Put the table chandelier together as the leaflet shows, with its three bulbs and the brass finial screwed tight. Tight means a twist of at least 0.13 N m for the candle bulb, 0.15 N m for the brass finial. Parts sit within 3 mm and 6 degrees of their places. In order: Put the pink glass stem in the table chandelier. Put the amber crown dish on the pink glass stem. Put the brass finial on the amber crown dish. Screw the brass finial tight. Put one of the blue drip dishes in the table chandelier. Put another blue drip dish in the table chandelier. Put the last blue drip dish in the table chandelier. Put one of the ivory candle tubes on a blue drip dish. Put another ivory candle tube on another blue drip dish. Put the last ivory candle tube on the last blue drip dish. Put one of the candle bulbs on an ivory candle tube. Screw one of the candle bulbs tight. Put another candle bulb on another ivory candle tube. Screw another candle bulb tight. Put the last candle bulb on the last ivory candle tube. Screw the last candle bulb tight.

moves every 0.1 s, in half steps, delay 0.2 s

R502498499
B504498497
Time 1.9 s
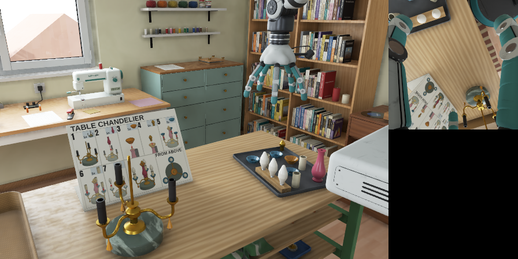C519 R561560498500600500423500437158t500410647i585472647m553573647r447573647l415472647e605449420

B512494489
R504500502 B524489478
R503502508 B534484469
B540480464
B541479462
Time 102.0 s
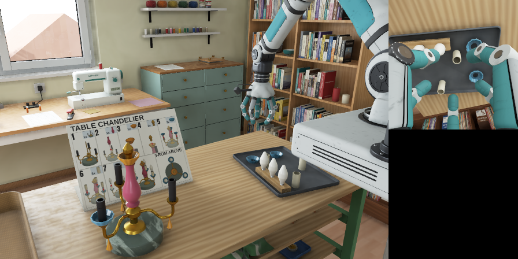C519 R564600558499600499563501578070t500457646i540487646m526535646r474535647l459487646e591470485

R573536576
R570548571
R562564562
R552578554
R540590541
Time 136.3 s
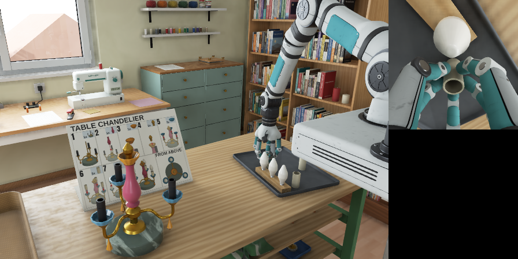C519 R574645562500600500473500596024t500481647i519494646m512516646r488516647l481494646e591498506

Rt500514492i482506489m489484489
Rt500515492i482506489m489484489r512483488l518507489
Ri481506489m489483488r513482487
Rl519507488
Ri481507488
R501498497
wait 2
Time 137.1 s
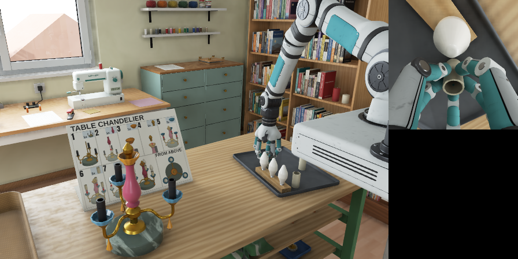C519 R574645562500600500473500596022t500482646i518494646m511516646r489516646l482494646e591498506

hold
R502478499
R501456497
R499432496
R496416491r512481486l519508488
R488400482
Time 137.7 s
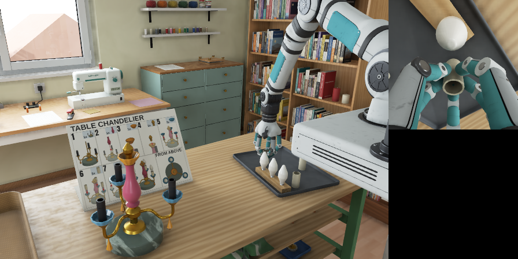C519 R573640561500600500473500596022t500482646i518494646m511516646r489516646l482494646e591495505

R481396469
R471402454499498498500
R462410441
R454424429
R449438421498500501500
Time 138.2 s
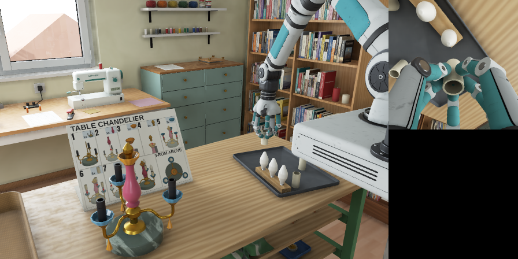C519 R568614554500600501472499596022t500482646i518494646m511516646r489515646l482494646e591476492

R444454415
R443462408498498501500
R441468407
R440470408
R440472408
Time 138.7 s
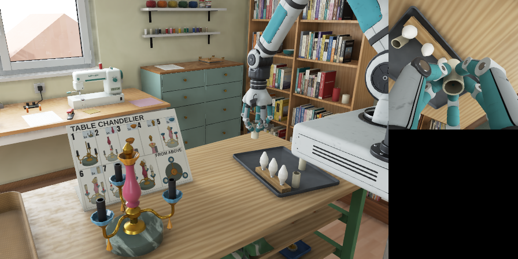C519 R553600532500600501471499596022t500482646i518494646m511516646r489515646l482494646e588462474

R440472408
R441472407
R440472408498498501500
R439472411
R436472413
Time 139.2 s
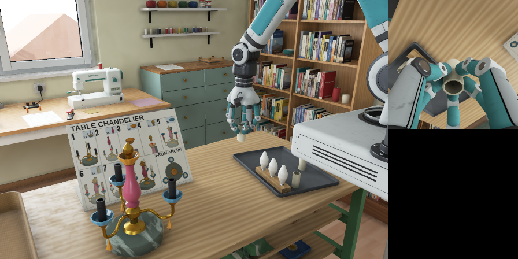C519 R537593507500600501471500596022t500482646i518494646m511516646r489515646l482494646e585455459

R434472414
R430472415
R426472420498498501500t500515491i482507489r512481487l518509488
R423470422
R422470425
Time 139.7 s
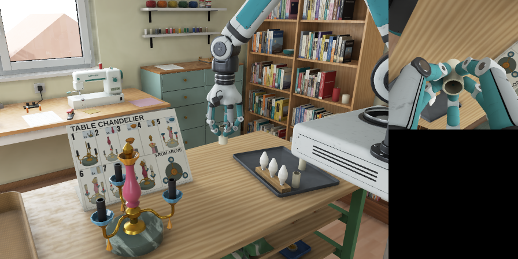C519 R518586484500600501470500595022t500482646i518494646m511516646r489515646l482494646e583453447

R419472427
R417472431
R415472432
R413472433498498501500
R415472435
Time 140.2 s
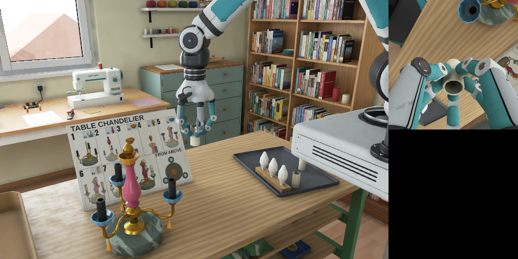C519 R496579464500600500469500595022t500482646i518494646m511516646r489516646l482494645e576455441

R415472435
R415472435
R413472436
R413472436
R412480434499498503500
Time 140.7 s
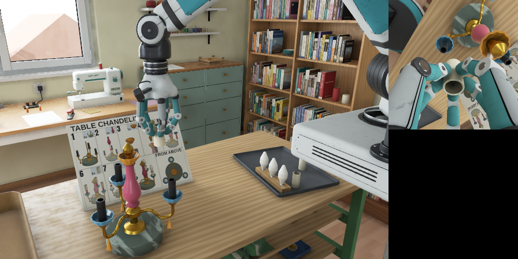C519 R472572447500600500469500595022t500482646i518494646m511516646r489516646l482494645e564461436

R412490434
R416514436
R422538442500498500500
R439568452
R456586467
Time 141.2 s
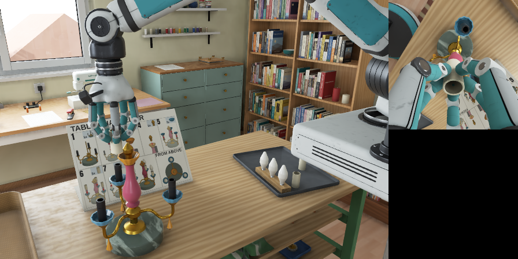C519 R448571430500600500468500595022t500482646i518494646m511516646r489516646l482494645e548475430

R478590481
R492580491
R501562497
R502542499
R503522501
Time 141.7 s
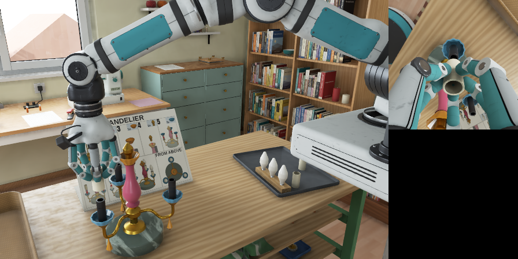C519 R439593423500600500467500594022t500482646i518494646m511516646r489516646l482494645e535493426

hold
R504498499
hold
hold
Rm490482488
R504496499
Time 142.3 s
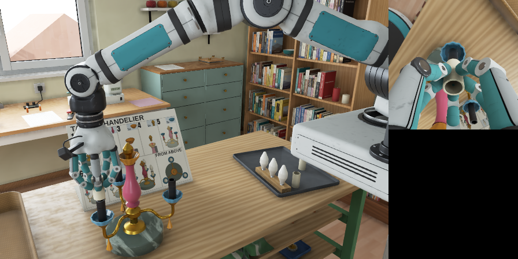C519 R439597423500600500467500594022t500482646i518494646m511516646r489516646l482494645e534495426

Rr511480486
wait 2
R504500499
R503504501
R503506501
R503506501
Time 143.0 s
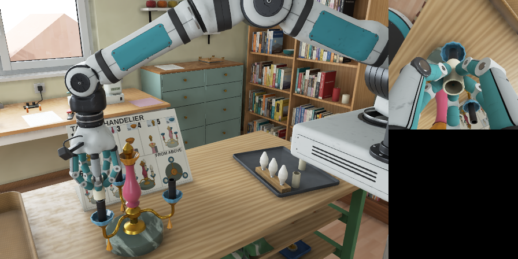C519 R439597423500600500467500594022t500482646i518494646m511516646r489515646l482494645e534495426

R504508499
R504510499
R504508499
hold
hold
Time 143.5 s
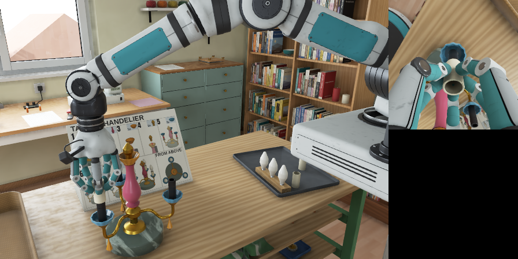C519 R439600423500600500467500594022t500482646i518494646m511516646r489515646l482494645e533496426

hold
R503510501
R503526501
R504540499
R503546498
R503542498
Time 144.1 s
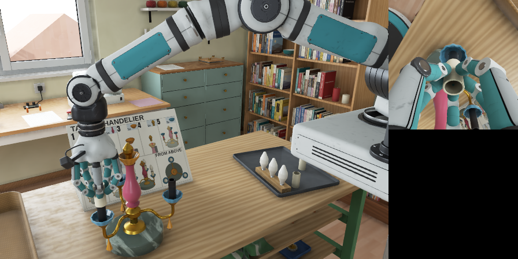C519 R439603423500600500467500594022t500482646i518494646m511516646r489515646l482494645e533498426

R502528499t500515492i482508489m488483488
R503514501
R504506499t500511494i486506492m491487491r509484490l514507492
R504502499t500504498i495502497m497495497r503494497l505502497
Rt500499500i500499500m501500500r500501500l499500500
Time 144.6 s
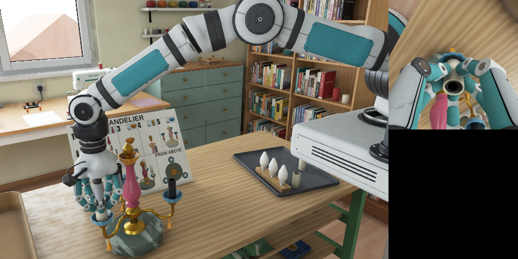C519 R439613423500600500467500594022t500482646i518494646m511516646r488515646l482494645e531503426

Ri500499500
Rt500499500i501500500m501500500
Ri501500500m501500500r500500499l500500499
Rt500497499i503499499m502502499r498502499l498500499
Rt500496499i504499499m502503499r497503499l496499499
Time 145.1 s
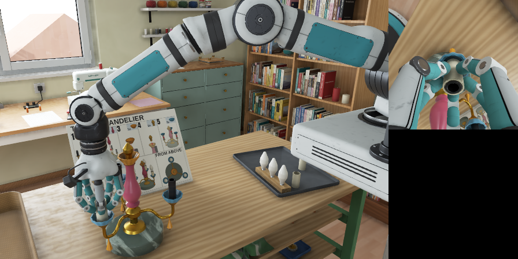C519 R439613423500600500467500594026t500480647i520493646m512517646r488517647l480493646e531504426

Rl496499500
Ri502500501m501502501r499502501l498499501
Rt500499501i501500501m501501501l499500501
Rt500499501m501501501r500501501l499500501
hold
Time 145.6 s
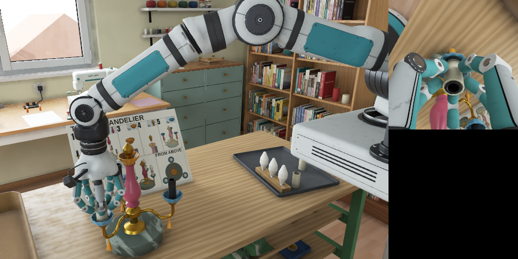C519 R439613423500600500467500594035t500474646i524492646m515521646r485521646l476492646e531504426

Rt500499500
hold
R504494499t500498500i502499500m501502500r499502500l498499500
R504478499t500498500
R502458499
R502434499m501501500r499501500
R504416499
R508400502
R511392505
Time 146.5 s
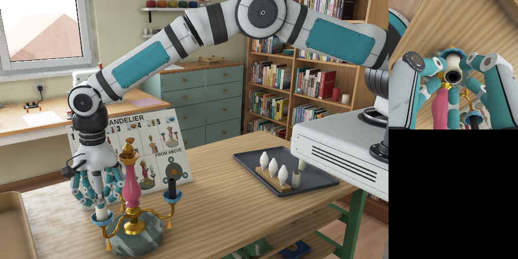C519 R439606423500600500467500594039t500472646i526491646m516522646r484523646l474491646e532499426

R522392514
R537402526
R557422541
R572444553
R583472562
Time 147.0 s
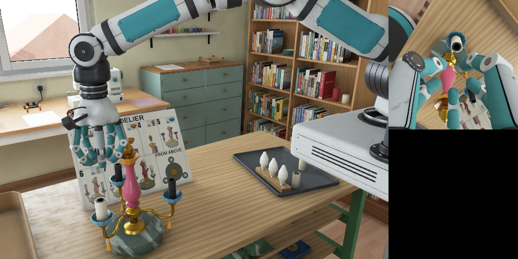C519 R443579426499600500467500594040t500472646i526491646m516523646r484523647l474491646e541483428

R587498564
R588516566
R587524564
R587528564
R587528564
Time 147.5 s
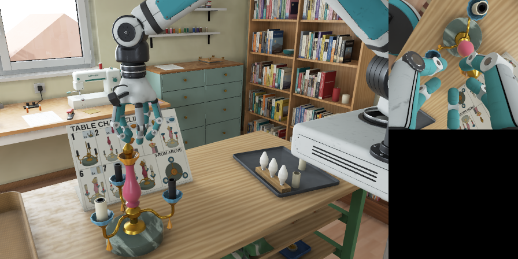C519 R464574443499600500467500594040t500472646i526491646m516523646r484523647l474491646e556466434

R587528564
R586528562
R586530562
R587528564
R587528564
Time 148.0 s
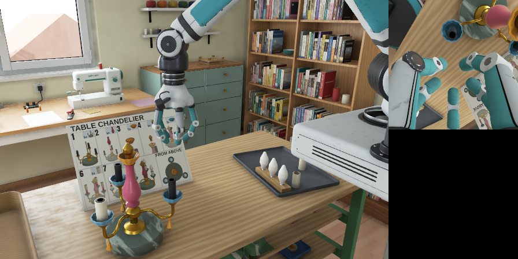C519 R486582460499600500467500594040t500472646i526491646m516523646r484523647l474491646e567459440

R586528562
R586530562
R585528565
R587528564
R587530564
